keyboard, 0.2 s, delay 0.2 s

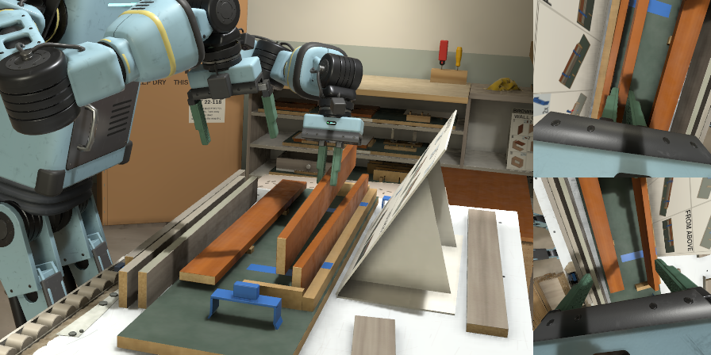R -36 243 1254, 24 96 16, 94 -19 -27, 110. L 134 360 1432, -8 96 -28, -96 0 27, 15. Base. Camera 494, 1 25 97, 100 -5 0

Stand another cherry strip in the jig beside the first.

R> d4 f23 w29 i2 j2 x25 L> d1 f16 s2 x15
